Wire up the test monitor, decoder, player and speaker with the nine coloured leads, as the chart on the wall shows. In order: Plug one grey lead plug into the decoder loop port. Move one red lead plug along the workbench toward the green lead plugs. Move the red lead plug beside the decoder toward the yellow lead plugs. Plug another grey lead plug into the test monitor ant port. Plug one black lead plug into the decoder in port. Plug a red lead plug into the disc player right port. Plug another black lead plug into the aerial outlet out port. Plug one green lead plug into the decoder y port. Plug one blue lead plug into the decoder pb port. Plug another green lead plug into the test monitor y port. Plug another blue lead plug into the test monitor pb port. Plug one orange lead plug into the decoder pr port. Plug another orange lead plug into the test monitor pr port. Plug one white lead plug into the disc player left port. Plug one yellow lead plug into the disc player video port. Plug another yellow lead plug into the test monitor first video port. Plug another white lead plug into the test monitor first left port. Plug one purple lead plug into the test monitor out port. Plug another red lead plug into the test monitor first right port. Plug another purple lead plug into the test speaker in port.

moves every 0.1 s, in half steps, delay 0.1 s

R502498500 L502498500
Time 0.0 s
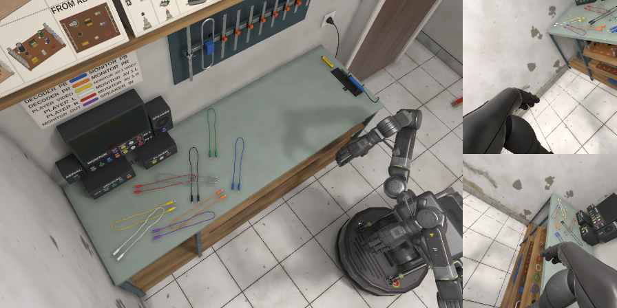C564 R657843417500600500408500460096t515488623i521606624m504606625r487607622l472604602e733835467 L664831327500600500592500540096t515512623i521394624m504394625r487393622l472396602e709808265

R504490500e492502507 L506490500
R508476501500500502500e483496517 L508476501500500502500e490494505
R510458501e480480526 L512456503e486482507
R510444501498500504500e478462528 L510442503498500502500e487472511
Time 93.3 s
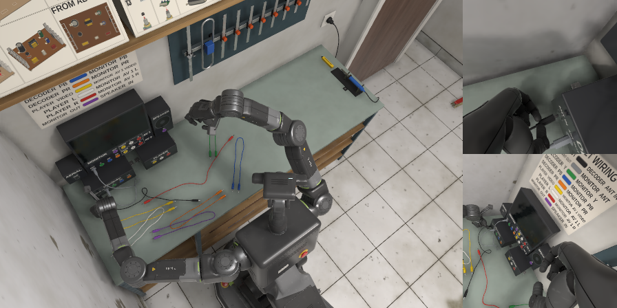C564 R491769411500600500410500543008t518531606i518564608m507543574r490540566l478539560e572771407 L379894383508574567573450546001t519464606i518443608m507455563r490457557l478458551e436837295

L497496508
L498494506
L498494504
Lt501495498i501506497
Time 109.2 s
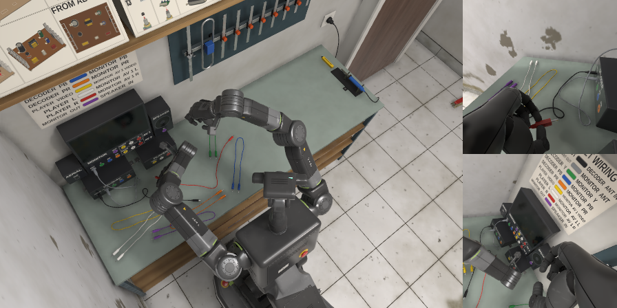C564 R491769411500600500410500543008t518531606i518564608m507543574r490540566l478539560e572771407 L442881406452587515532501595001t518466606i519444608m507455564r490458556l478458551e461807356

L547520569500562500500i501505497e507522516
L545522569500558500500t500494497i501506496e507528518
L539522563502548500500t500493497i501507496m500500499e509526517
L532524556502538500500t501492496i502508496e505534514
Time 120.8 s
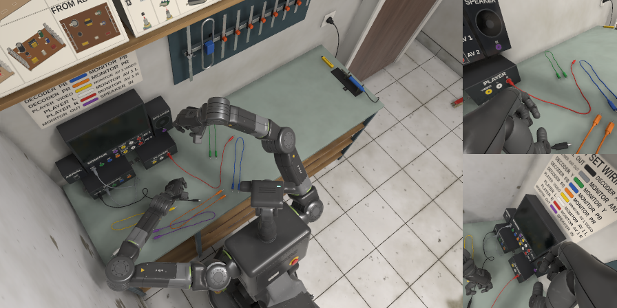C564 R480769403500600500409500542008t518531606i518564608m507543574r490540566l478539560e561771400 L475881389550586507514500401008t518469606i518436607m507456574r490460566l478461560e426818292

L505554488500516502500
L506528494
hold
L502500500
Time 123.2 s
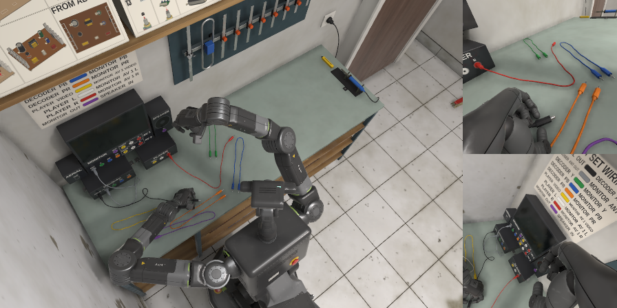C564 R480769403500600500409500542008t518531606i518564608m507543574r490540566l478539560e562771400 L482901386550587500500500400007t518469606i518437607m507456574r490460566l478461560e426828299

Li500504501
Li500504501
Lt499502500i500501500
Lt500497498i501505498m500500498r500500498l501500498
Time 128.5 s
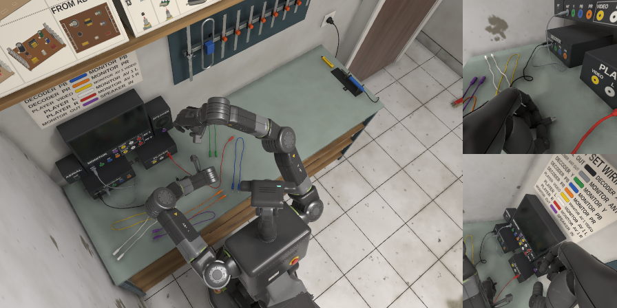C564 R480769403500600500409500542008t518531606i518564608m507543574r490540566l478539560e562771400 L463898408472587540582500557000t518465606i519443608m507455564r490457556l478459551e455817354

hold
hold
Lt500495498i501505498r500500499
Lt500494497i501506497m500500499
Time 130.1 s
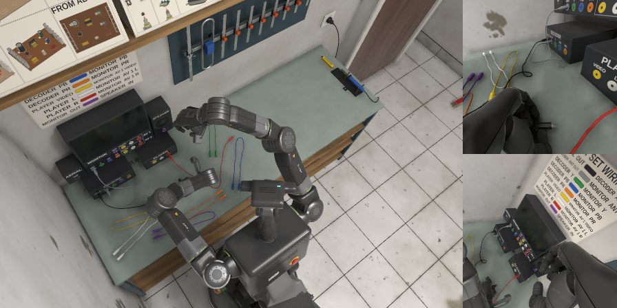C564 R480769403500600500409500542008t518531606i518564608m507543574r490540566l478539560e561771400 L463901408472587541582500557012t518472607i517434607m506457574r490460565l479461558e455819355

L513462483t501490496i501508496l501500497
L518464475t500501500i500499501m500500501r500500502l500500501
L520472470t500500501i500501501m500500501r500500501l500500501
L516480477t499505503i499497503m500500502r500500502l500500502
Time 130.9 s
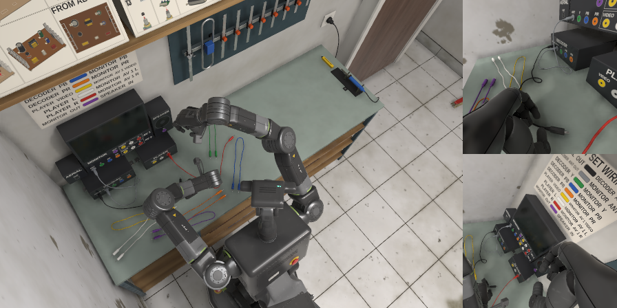C564 R480769403500600500409500542008t518531606i518564608m507543574r490540566l478539560e562771400 L467892403472587541582500557008t517470607i518437608m507457574r490460566l479461559e454813353

L502498498
hold
hold
L500498498
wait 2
L502498498
hold
L502496498
L498488498500510500500
L496478498502524500500
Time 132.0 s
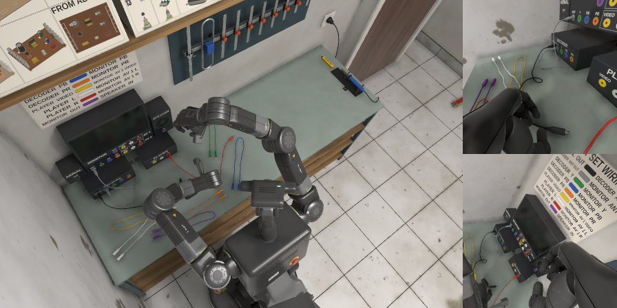C564 R480769403500600500409500542008t518531606i518564608m507543574r490540566l478539560e562771400 L467892402472587541582500557008t517470606i518437608m507457574r490460566l479461560e454813352

L492468497502542502500
L492466495502556502500
L492480495500560500500
L496502494500554500500
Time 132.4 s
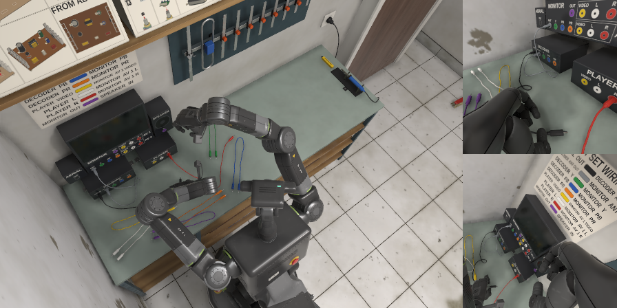C564 R480769403500600500409500542008t518531606i518564608m507543574r490540566l478539560e562771400 L465887402485586548595500530008t517470606i518437608m507457574r490460566l479461560e449807346

L498526496500538500500
L500536496500520500500
L502528498500508500500
hold
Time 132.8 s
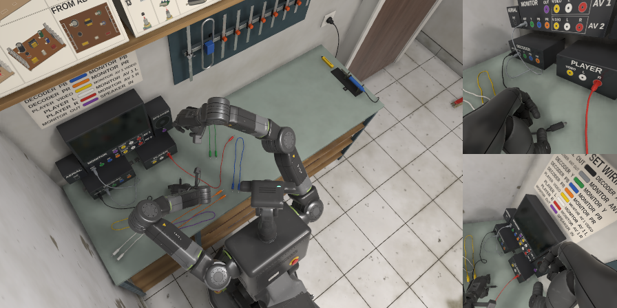C564 R480769403500600500409500542008t518531606i518564608m507543574r490540566l478539560e561771400 L465892401496587550600500508008t517470606i518437608m507457574r490460566l479461560e443808339

hold
hold
L501512516500496500500
L500524532500492500500
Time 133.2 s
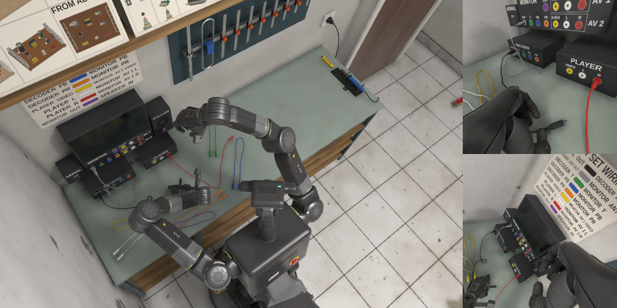C564 R480769403500600500409500542008t518531606i518564608m507543574r490540566l478539560e562771400 L465893402496586550600500508008t517470606i518437608m507457574r490460566l479461560e444809340

L501532536500492500500e521526537
L500530526500494500500
L501526514500496500500
L500522506
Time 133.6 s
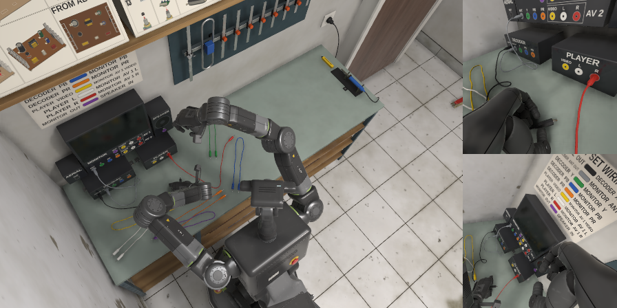C564 R480769403500600500409500542008t518531606i518564608m507543574r490540566l478539560e561771400 L465899408494587550599500512008t517470606i518437608m507457574r490460566l479461560e446813345

L502512500
hold
L502502498
Lt500497500i500502500
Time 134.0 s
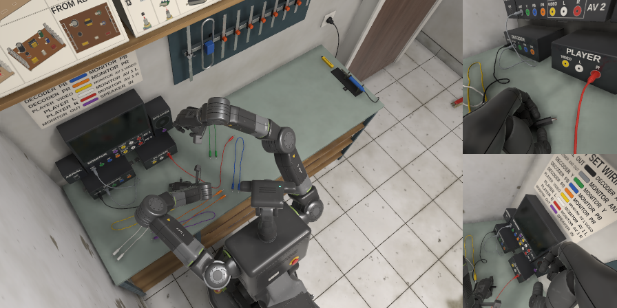C564 R480769403500600500409500542008t518531606i518564608m507543574r490540566l478539560e561771400 L465901408494586550599500513008t518470606i518437608m507457574r490460566l479461560e447815346

Lt500495500i501505500
hold
Li500504500
Lt499500500i500504500
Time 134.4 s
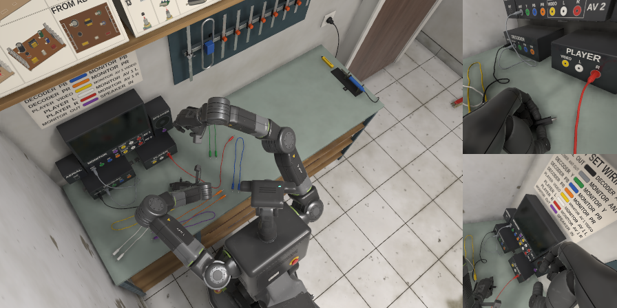C564 R480769403500600500409500542008t518531606i518564608m507543574r490540566l478539560e561771400 L465901408494587550599500513002t518466606i519441608m507457574r490460566l479461560e447815346

Lt499500499i500503499l500500499
Lt500495497i501506497m500500497r500500497l500500497
Lt501491496i502509496l501500497
L502500498m500500497r500500497l501499497
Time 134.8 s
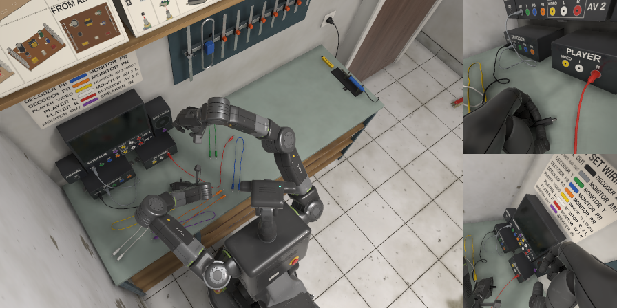C564 R480769403500600500409500542008t518531606i518564608m507543574r490540566l478539560e561771400 L465902408494587550599500513001t518465605i519443607m507457572r490460564l478461558e447815346

L502494498m500500497r500500497l501499497
L500488496i501508496m500500497r500500497
L498478494m500500497r500500497l500500498
L495468492t500495498i500505498m500500497r500500497l500500498
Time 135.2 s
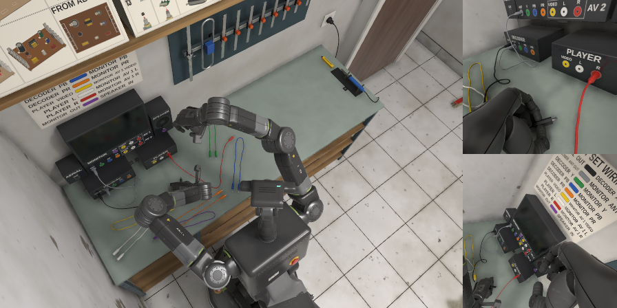C564 R480769403500600500409500542008t518531606i518564608m507543574r490540566l478539560e561771400 L464900408494587550599500513000t518465606i520444607m507457568r490460560l479460554e446814345

L495458490t500496498i500504498m500500497l500500498
L495456488m500500497r500499498l500499498
L495462488m500499498
L497470492
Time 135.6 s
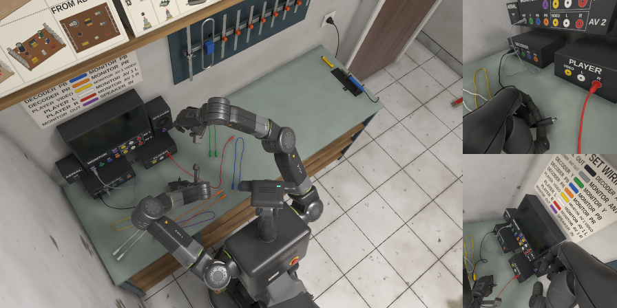C564 R480769403500600500409500542008t518531606i518564608m507543574r490540566l478539560e561771400 L463893406494587550599500513000t518465606i519444608m507456565r491459558l479459552e445810342

L498482496r499499499
hold
hold
hold
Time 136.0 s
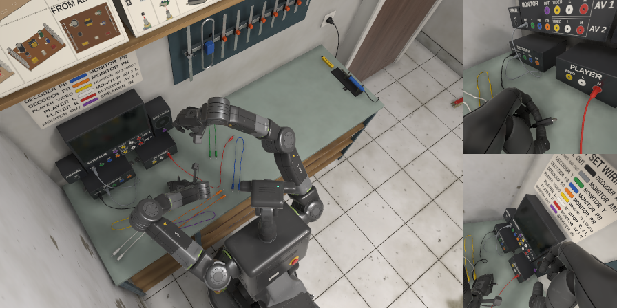C564 R480769403500600500409500542008t518531606i518564608m507543574r490540566l478539560e561771400 L463890405494587550599500513001t518465606i519444608m507456564r490458557l479459552e444808340

hold
L501480490500488502500
L499460480500474502500
L498434468500458500500e514462499
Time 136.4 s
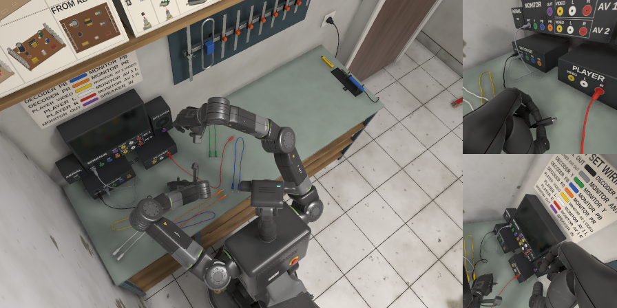C564 R480769403500600500409500542008t518531606i518564608m507543574r490540566l478539560e561771400 L462889404491586549599500517001t518465606i519444608m507456564r490458557l478459552e444807340

L493418460500444500500t500495498i501505498r500499499
L483408455500436500500t500494497i501506497m500499499l500499499
L465410456500432500500t501493497i501507497e515454487
L437416465500432500500t501492496i501508496e512448477
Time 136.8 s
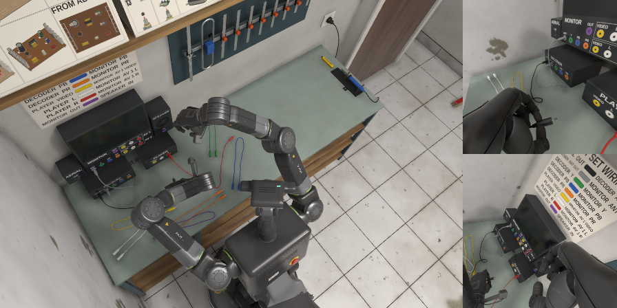C564 R480769403500600500409500542008t518531606i518564608m507543574r490540566l478539560e561771400 L459873396474586543586500551001t518465606i519444608m507455563r490458556l478458551e447800339

L412426476500432500500t501491495i501508495e504460474
L395438486500436500500t501490495
L387442490500440500500t500493497i501506497
L389444494500444502500t500494498i501505498
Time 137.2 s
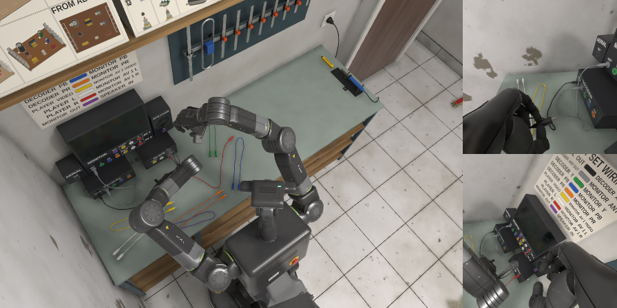C564 R480769403500600500409500542008t518531606i518564608m507543574r490540566l478539560e561771400 L441860392458586528556500583001t518465606i519444607m507455563r490457556l478458551e448793334

L389446494500446502500t500495498i501504498
L389456492498462502500
L383466487t501494497i501505497
L376482481500508502500t501493496i501506496
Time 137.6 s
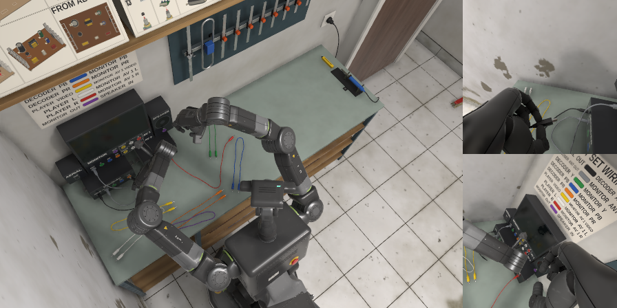C564 R480769403500600500409500542008t518531606i518564608m507543574r490540566l478539560e561771400 L419851390452587513527500596001t517465606i519444608m507455563r490457556l478458551e446794334

L376496477502530502500t501492496i501507496
L376506475500546502500t501491496i501508496
L376510475500554502500t501490495i502508495
L378516481500558502500e450544415
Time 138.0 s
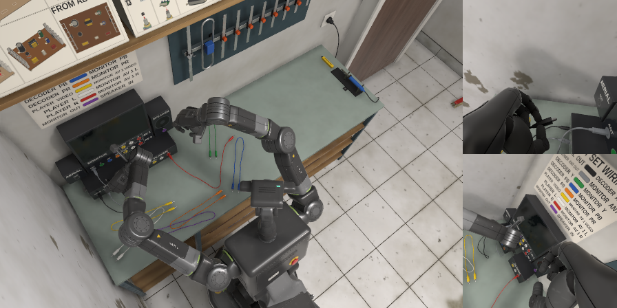C564 R480769403500600500409500542008t518531606i518564608m507543574r490540566l478539560e562771400 L394851386456587523546500589001t518465606i519444608m507455563r490457556l478458551e440796324

L385520488500558502500e452558423
L399528495500550502500e466550448
L418528506500542502500
L441530516500530502500
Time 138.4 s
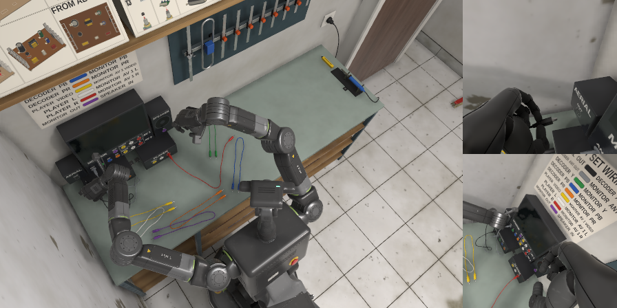C564 R480769403500600500409500542008t518531606i518564608m507543574r490540566l478539560e562771400 L372856384466587536573500568001t518465606i520444608m507455563r490457556l478458551e432804310

L453534521500522502500
L466534527502514502500
L474532526502508502500
L489518519
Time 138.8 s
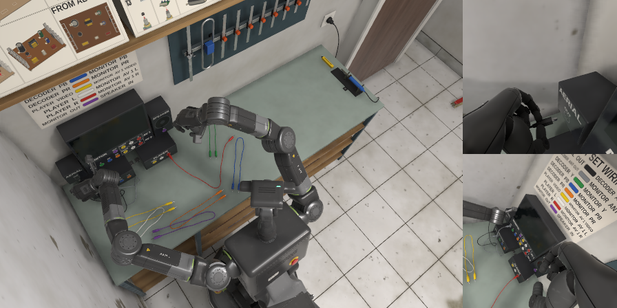C564 R480769403500600500409500542008t518531606i518564608m507543574r490540566l478539560e562771400 L363863388471587540581500559001t518465606i520444608m507455563r490457556l478458551e430810312

L499506508t501492496i500507496
Lt501495498i500505498r500499499
Lt501496498i500504498r500499500
hold
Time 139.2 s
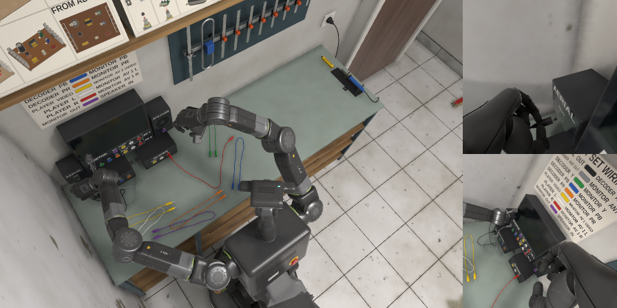C564 R480769403500600500409500542008t518531606i518564608m507543574r490540566l478539560e562771400 L361865390471587541582500558001t518465606i519444608m507455563r490457556l478458551e430811314

hold
hold
L504496502
hold
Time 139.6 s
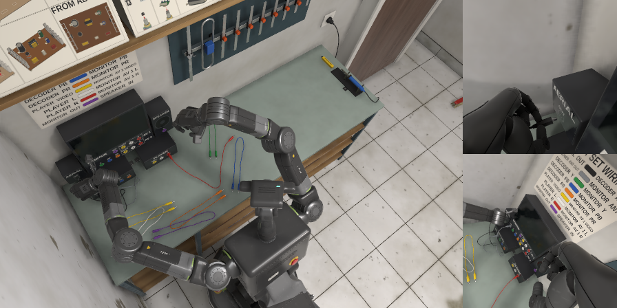C564 R480769403500600500409500542008t518531606i518564608m507543574r490540566l478539560e562771400 L361865390471587541582500558001t518466606i519444608m507455563r490457556l478458551e430812314

hold
hold
L500498502500496500500
L496502504500490500500
L496504506500488500500
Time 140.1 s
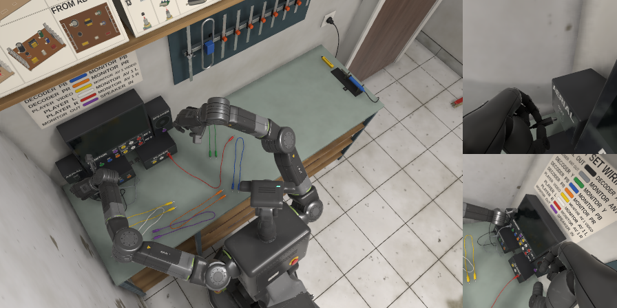C564 R480769403500600500409500542008t518531606i518564608m507543574r490540566l478539560e562771400 L361865390470587540581500558001t518466606i519444608m507455563r490457556l478458551e431812315

L496502506500490500500
L496498504
L496496506
L498496506
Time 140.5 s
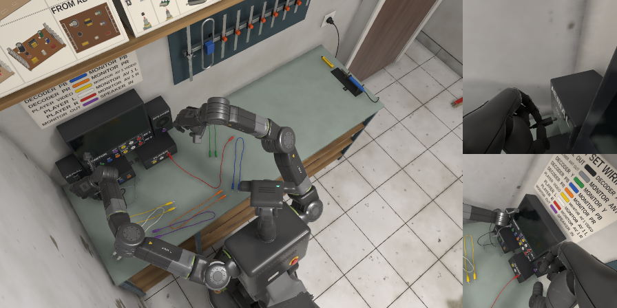C564 R480769403500600500409500542008t518531606i518564608m507543574r490540566l478539560e562771400 L360866392468587538577500564001t518466606i519444608m507455563r490457556l478458551e432813319

L498494506502500502500
Lt500495498l500501501
Lt500494497i501505497
Lt501493497i501506497
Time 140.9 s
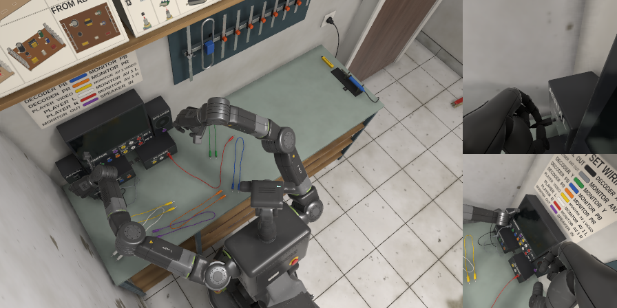C564 R480769403500600500409500542008t518531606i518564608m507543574r490540566l478539560e562771400 L359866392468586539577500564001t517465606i519444608m507455563r490457556l478458551e432814321

Lt501492496i501507496l501500500
L502494502t502491496i502508496
Lt503486492i503513492m500501501r500501500
L502492504t503480487i504518487
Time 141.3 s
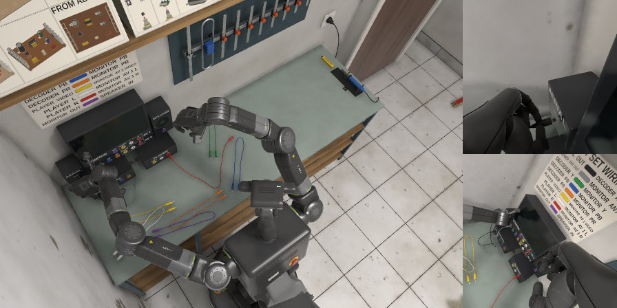C564 R480769403500600500409500542008t518531606i518564608m507543574r490540566l478539560e562771400 L359866392468586539577500564001t517465606i519444608m507455563r490457556l478459551e432814321

L500492506502500502500t504479487i504519487
L499492510m500500499
L497492514m500499499r500499499
L497492518
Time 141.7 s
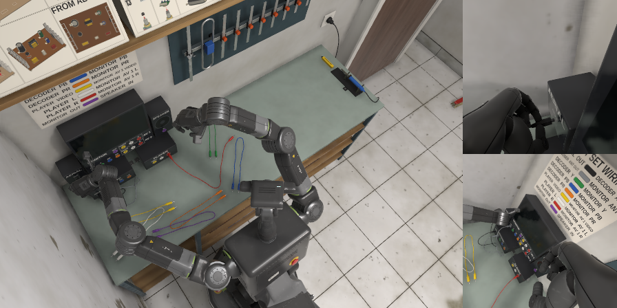C564 R480769403500600500409500542008t518531606i518564608m507543574r490540566l478539560e562771400 L359865393467586540577500564000t517465606i519444608m507456564r490458556l478459551e432814321

L497492518
L497494520
hold
hold
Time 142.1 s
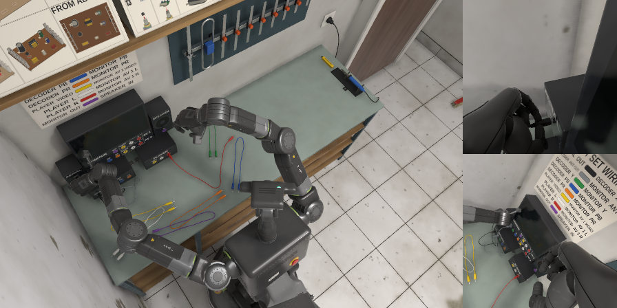C564 R480769403500600500409500542008t518531606i518564608m507543574r490540566l478539560e561771400 L358865394467586539577500564000t516464606i518444608m507455563r490457556l478459551e433815324

L501492512
hold
hold
L502494506
L504496498
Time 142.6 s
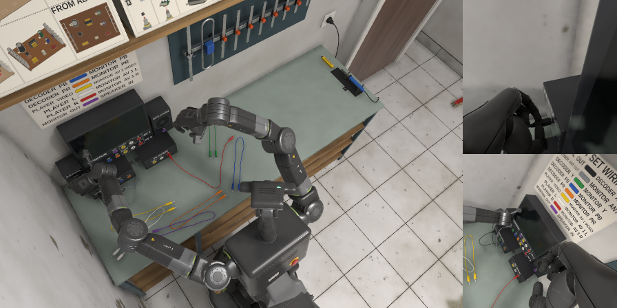C564 R480769403500600500409500542008t518531606i518564608m507543574r490540566l478539560e561771400 L358865395467586539577500564000t516464605i518443608m507455563r490457556l478459551e433815324

L504496498
L504496498500500500500t503484491i503516490
Lt500494497i501506497
Lt499500500i500499500
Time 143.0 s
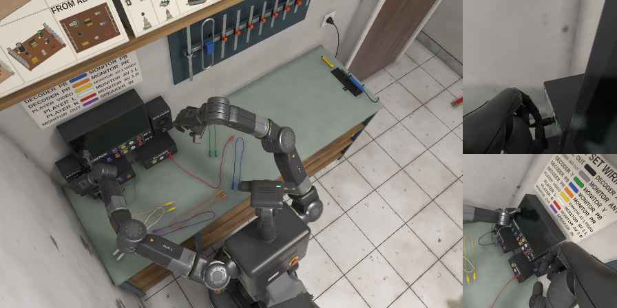C564 R480769403500600500409500542008t518531606i518564608m507543574r490540566l478539560e562771400 L358865394467586540577500564000t517464606i519444608m507455563r490457556l478459551e433814323

Lt499501500
Lt500502500i500498500
Lt500503500i500498500
Lt500506500i499494499m500501502r500501501l500501501
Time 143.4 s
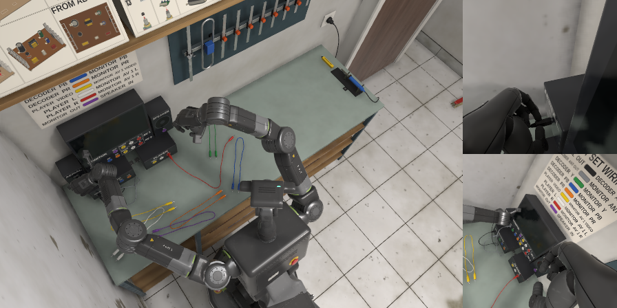C564 R480769403500600500409500542008t518531606i518564608m507543574r490540566l478539560e562771400 L358865394467586540577500564003t516466606i518441608m507455563r490457556l478459551e433814323

Lt501507500i499492499m500501505r500500503l500501504
Lt501504500i499495499m500500506r500501504l500501503
Li500498500m500500506r500503505l501501506
Lm500500506r500502506
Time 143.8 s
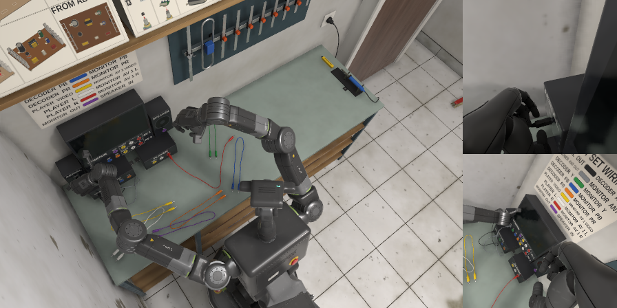C564 R480769403500600500409500542008t518531606i518564608m507543574r490540566l478539560e562771400 L358865394467586540577500564013t517472606i517434607m507455568r490458559l478460555e433814323

Lm500501505l501501504
Lr500500502l500500502
Lr500500502
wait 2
L506480496
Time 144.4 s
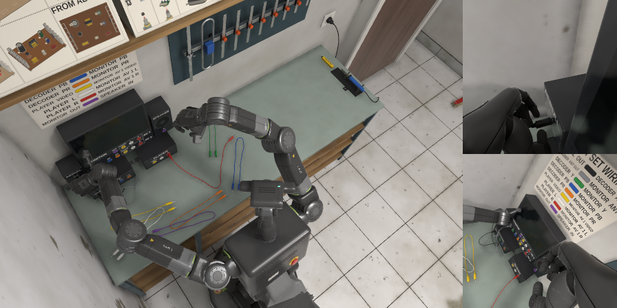C564 R480769403500600500409500542008t518531606i518564608m507543574r490540566l478539560e562771400 L358865394467586540577500564012t517472606i518434608m507456574r490460566l479461560e433814323

L509464491
L518454479
L530456466
L546454444
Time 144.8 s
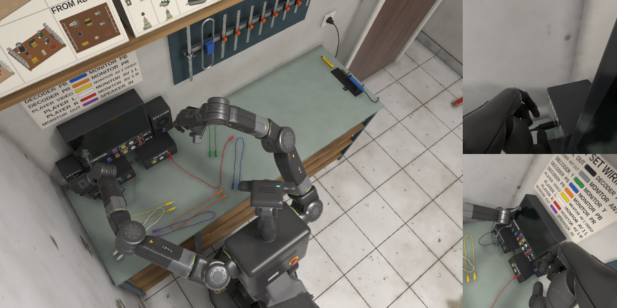C564 R480769403500600500409500542008t518531606i518564608m507543574r490540566l478539560e562771400 L359860393467586540577500564012t517472606i518434608m507456574r490460566l479461560e432811320

L565456431t500503500i499497500
L589462427t500509502i499491500
L612474436t499511503i498486503
L623484449t497515510i498484511e495502430
